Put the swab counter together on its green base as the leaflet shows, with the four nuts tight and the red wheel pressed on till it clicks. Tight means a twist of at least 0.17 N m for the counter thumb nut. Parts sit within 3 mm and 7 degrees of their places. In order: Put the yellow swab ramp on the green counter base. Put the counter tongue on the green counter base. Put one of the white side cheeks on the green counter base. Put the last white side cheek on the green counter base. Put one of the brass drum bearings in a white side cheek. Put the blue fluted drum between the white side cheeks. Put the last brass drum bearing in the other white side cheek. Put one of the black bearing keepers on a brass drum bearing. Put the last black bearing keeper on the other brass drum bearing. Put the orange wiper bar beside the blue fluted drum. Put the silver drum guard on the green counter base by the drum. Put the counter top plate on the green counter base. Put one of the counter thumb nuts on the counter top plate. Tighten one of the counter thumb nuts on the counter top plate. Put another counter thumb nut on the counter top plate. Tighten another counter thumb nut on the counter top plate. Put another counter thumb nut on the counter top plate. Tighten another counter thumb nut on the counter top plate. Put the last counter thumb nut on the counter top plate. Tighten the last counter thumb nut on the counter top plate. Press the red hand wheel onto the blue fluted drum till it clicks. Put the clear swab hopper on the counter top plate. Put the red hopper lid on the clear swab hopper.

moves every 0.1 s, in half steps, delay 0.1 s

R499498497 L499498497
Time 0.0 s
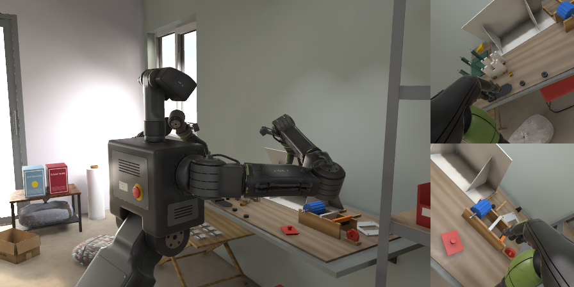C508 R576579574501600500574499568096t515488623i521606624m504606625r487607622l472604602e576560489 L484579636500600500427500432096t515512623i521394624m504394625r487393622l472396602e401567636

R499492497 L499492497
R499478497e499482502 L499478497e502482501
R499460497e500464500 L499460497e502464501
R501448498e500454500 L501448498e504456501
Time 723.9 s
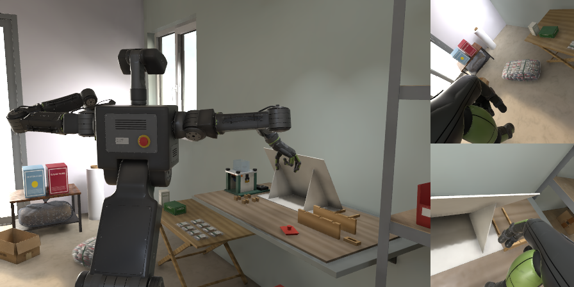C508 R586589661503598518596502473065t515507625i524586626m507587625r490540566l479539560e559527584 L357557693499600500518501402009t515471624i515436625m507456574r490460566l478461560e296531636

B505503476
B502502488
hold
hold
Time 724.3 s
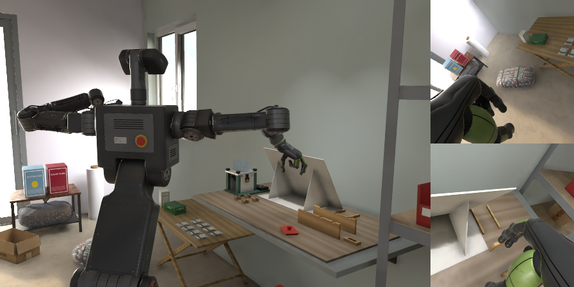C508 R589589650505598518594502465065t515507625i524586626m507587625r490540566l479539560e556527576 L364557701499600501511501401009t515471624i515436625m507456574r490460566l478461560e298531648

hold
hold
hold
hold
Rt500499500i500501500m499498500
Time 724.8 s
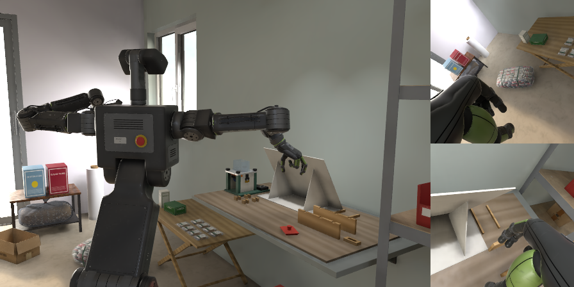C508 R589589650505598518594502465065t515507625i524586626m507587625r490540566l479539560e556527576 L364557700500600501511501401009t515471624i515436625m507456574r490460566l478461560e298531648

Rt500495500i498507500m499485494
Rt500488500i495513500m498469480
Rt500484499i494516499m500461459
Rt500486498i494512498m501473457
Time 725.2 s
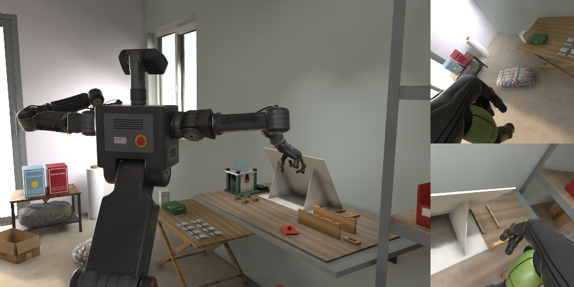C508 R589589650505598518594502465066t515499625i520597626m505563613r490540566l479539560e556527576 L364557700500600501511501401009t515471624i515436625m507456574r490460566l478461560e298531648

Ri496506498
hold
Rm500499496
hold
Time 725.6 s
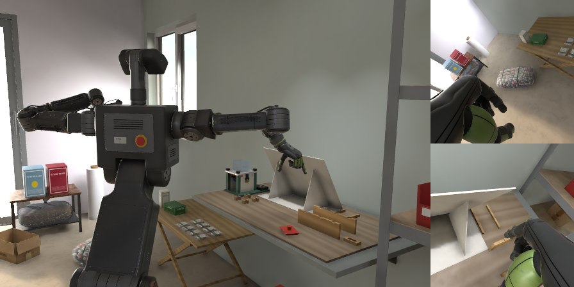C508 R589589650505598518594502465070t515488623i515603625m506543575r490540566l479539560e556527576 L364557700500600501511501401009t515471624i515436625m507456574r490460566l478461560e298531648

Rt500501501i500499501m500500499
R498502489500498500500t500518502i500488501
R494510470497492501500t500517502
R491522443494486500500i500488500
R487534417492480499500t500509499i500490499
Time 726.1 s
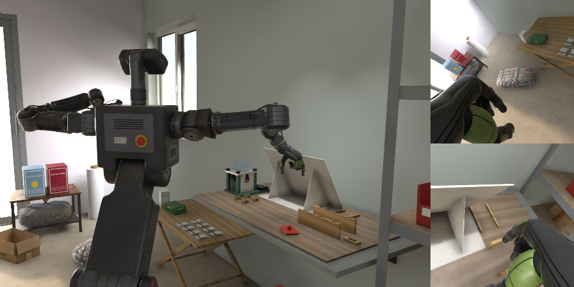C508 R588591646504598517595502469049t515503625i516591626m506544574r490540566l479539560e556524574 L364557700500600501511501401009t515471624i515436625m507456574r490460566l478461560e298531648

R485544401491476501500t500510500i500490500
R481550393489474502500t500512500i500488500
R477554394489474502500t500511500i500488500
R474558395487472500500t500509500i500494500
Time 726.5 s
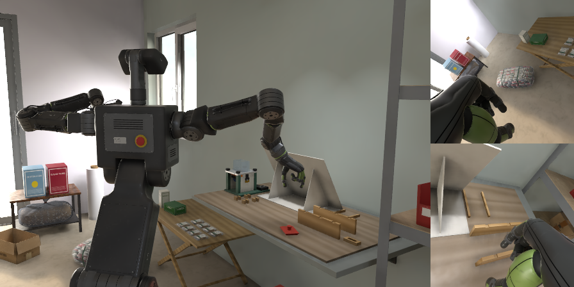C508 R584601625501600510599500486031t515515625i516578626m506544574r490540566l479539560e548512563 L364557700500600501511501401009t515471624i515436625m507456574r490460566l478461560e298531648

R471558403488472498500t500502500i500495500e475480470
R471556415490474498500t500502500
R477544434491480501500t500501499
R485530454494488500500t500507499i500493499m500500498r500500499l500500498
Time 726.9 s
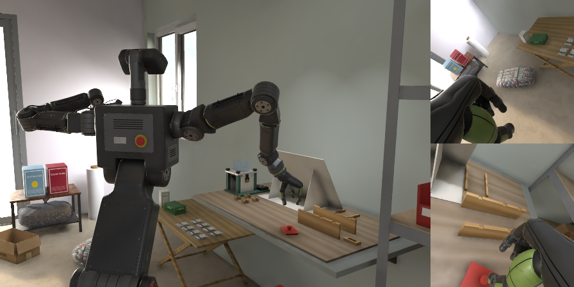C508 R578613605500600502600500506023t515520625i516572626m506544574r490540566l479539560e543506557 L364557700500600501511501401009t515471624i515436625m507456574r490460566l478461560e298531648

R494516476496494499500t500503499i500497499m500500499r499500500l501500500
R496506492t500506499i500494499m500500499r500500499l500500499
Rt500498500i499503500m500500501r500500501l500500501
Ri499503501
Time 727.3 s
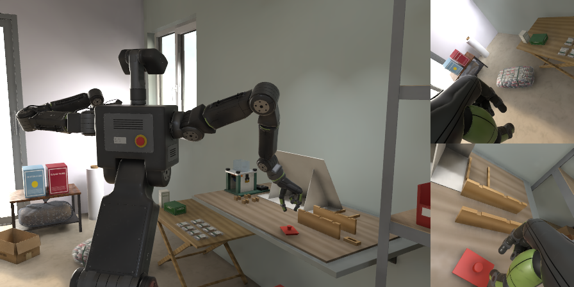C508 R577616600500600500600500510015t515526623i516567625m506544573r490540565l479539559e542507555 L364557700500600501511501401009t515471624i515436625m507456574r490460566l478461560e298531648

hold
Rt500499501
hold
R501498503
hold
